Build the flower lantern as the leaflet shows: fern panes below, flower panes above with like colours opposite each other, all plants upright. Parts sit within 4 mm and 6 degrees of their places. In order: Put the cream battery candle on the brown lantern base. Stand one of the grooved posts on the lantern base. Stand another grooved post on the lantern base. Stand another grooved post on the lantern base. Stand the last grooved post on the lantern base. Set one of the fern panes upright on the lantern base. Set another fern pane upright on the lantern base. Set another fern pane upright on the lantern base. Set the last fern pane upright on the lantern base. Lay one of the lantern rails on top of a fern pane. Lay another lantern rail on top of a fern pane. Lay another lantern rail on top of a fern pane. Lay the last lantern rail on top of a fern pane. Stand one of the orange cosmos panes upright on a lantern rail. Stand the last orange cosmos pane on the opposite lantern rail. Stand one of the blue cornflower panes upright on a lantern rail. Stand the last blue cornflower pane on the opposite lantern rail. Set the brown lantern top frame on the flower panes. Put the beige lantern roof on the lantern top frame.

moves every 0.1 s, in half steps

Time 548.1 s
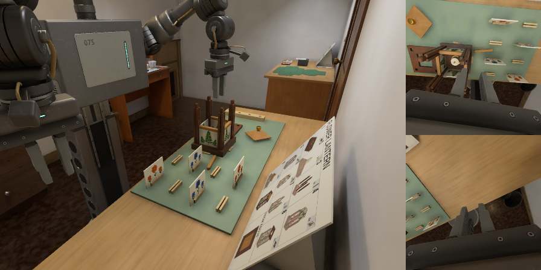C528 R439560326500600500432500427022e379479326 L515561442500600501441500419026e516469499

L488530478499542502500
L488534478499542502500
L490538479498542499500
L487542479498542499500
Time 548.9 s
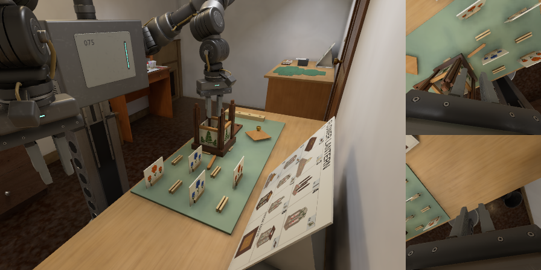C528 R439560326500600500432500427022e379479326 L510577433500600500406500465026e517478487

L493560486500542500500e501530467
L493564488500542500500e502532468
L493566488497542501500
L495568489497542501500e513556477
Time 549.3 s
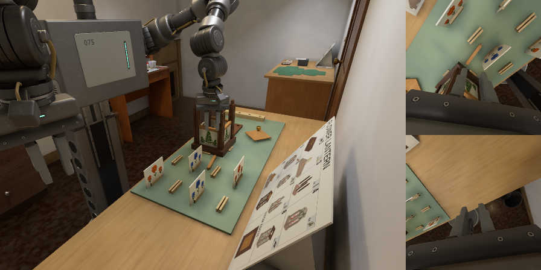C528 R439560326500600500432500427022e379479326 L509591430500600500400500497026e518485480

L496572492500542500500e515566478
L496576495500542500500
L498570496500538500500
L498556499498530499500e509554489
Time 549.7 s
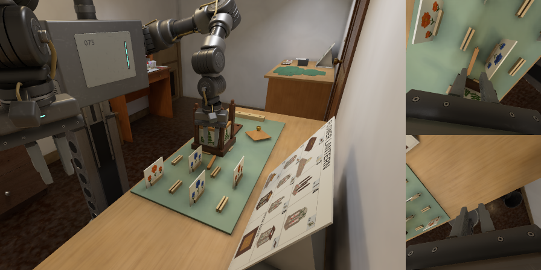C528 R439560326500600500432500427022e379479326 L508605429500600500403500525026e520497476

L498536499498520499500e512544501
L499518502
hold
L500500500500500500500
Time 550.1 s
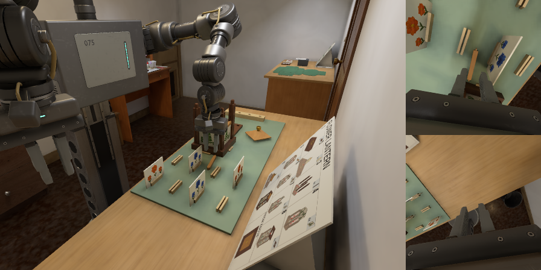C528 R439560326500600500432500427022e379479326 L508610429500600500406500533026e522503476

hold
hold
L502526501
L503556499
